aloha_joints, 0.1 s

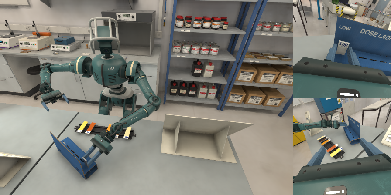R joints 43 84 -52 126 -37 19 -65, 442 -184 168, 52 82 -22, 84 -54 0, 110. L joints 66 41 -75 81 25 -18 -130, 702 158 82, 87 -42 -28, -43 -90 1, 34. Torso joints 351. Base. Camera 1051 521 751, -81 -16 -57, -21 98 2
[1.146, 0.711, -1.314, 1.420, 0.439, -0.307, -2.272, 0.31, 0.756, 1.459, -0.908, 2.194, -0.638, 0.323, -1.131, 1.00, 0.351, 0.000, 0.000, 0.000]

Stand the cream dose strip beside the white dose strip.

[1.171, 0.799, -1.337, 1.549, 0.485, -0.379, -2.260, 0.38, 0.754, 1.459, -0.907, 2.193, -0.636, 0.323, -1.134, 1.00, 0.351, 0.000, 0.000, 0.000]
